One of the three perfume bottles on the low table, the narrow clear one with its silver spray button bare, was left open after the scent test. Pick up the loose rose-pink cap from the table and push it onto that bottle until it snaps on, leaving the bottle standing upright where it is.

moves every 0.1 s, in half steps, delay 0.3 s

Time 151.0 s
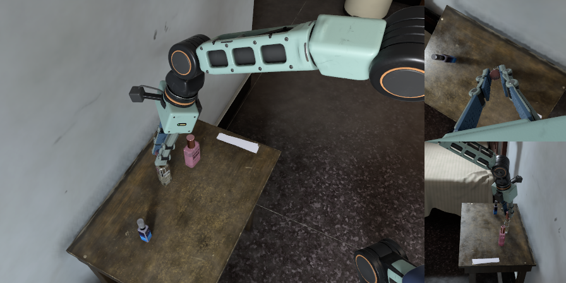C554 R465676376468594490470500595020e560578346

R500512500
R500512500
R500512500
R500510500
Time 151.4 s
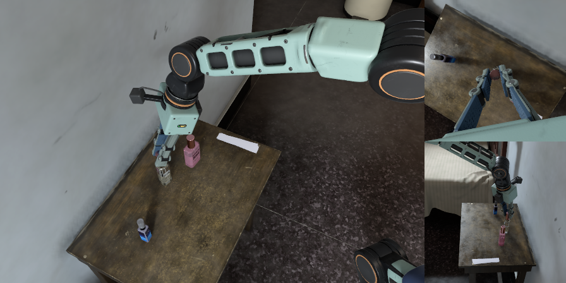C554 R465678376468594490470500595020e560579347

R500510500
R500514500
R500500500
hold
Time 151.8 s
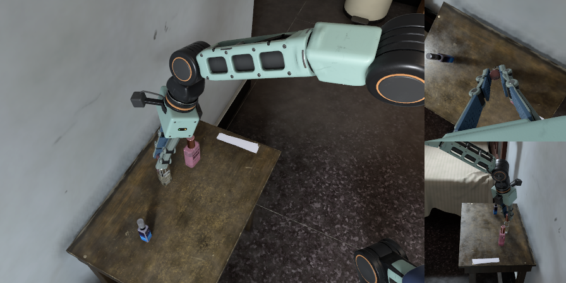C554 R465680376468594490470500595020e560581347

hold
hold
hold
hold
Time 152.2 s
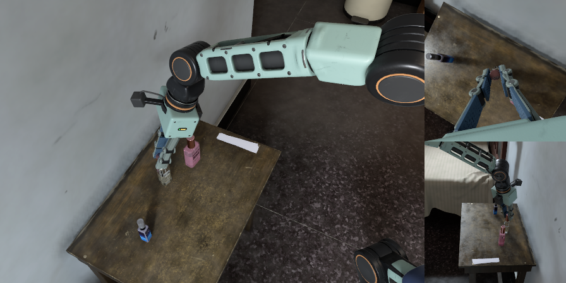C554 R465680376468594490470500595020e560581347

R500502500
R501506502
R503510500
R503516500
R503520500
R504526499
R504530499
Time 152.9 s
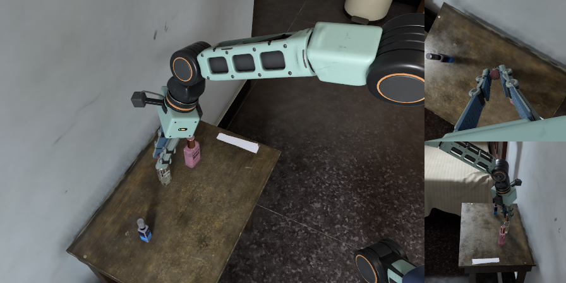C554 R465680376468594490470499595020e560581347

R500502500
hold
R500502500500500500500
R500502500
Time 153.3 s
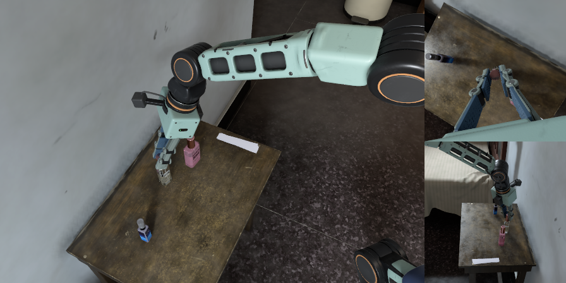C554 R465680376467594490470499595020e560581347

hold
hold
R500502500500500500535
hold
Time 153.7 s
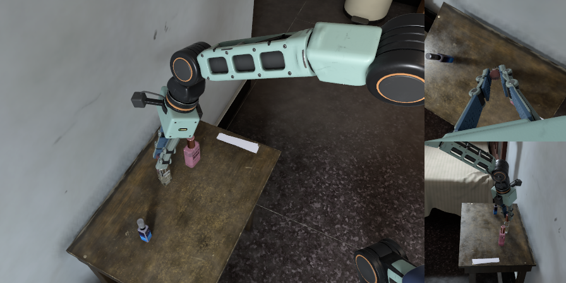C554 R465680376468594490470500595020e560581347

R500500500
hold
hold
hold
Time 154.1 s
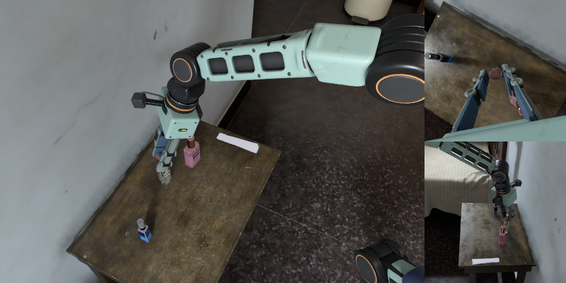C554 R465681376468594490470500595039e560581347

R500494500
R503478500
R507454502
R511430504
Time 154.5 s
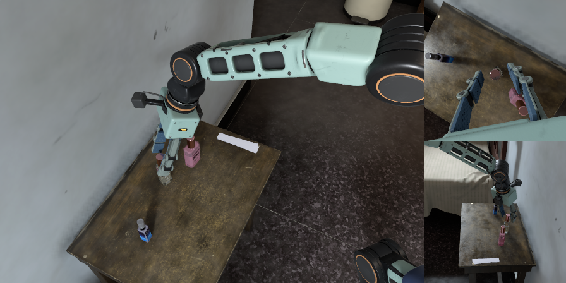C554 R465680376468594490470500595055e560581347

R515416506
R517420505
R515438503
R508470501
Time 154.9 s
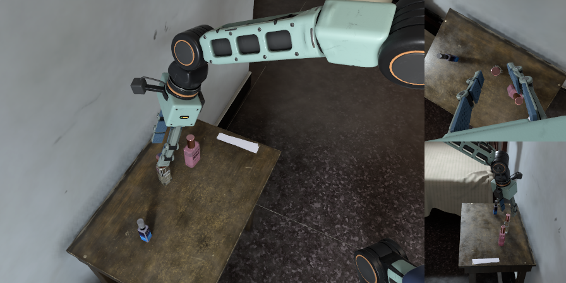C554 R466669377467594490470500595055e561572346

hold
hold
hold
hold
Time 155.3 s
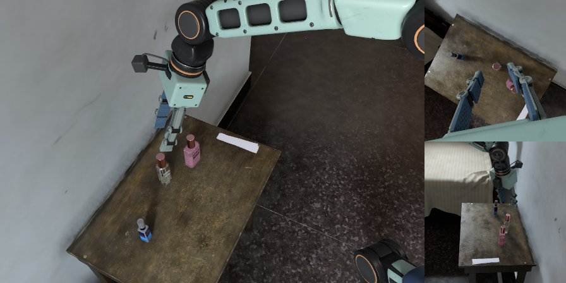C554 R469658377468594490470500595055e564561345

hold
hold
hold
hold
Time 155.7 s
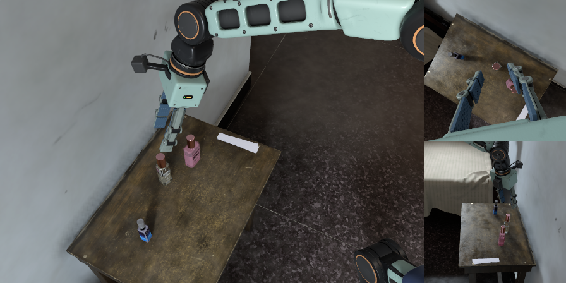C554 R469658377468594490470500595055e564562345

hold
hold
hold
hold
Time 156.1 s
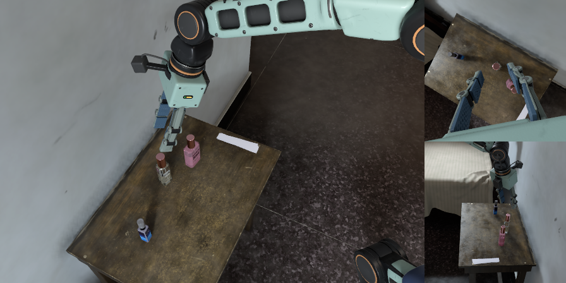C554 R469658377468594490470500595055e564562345

done
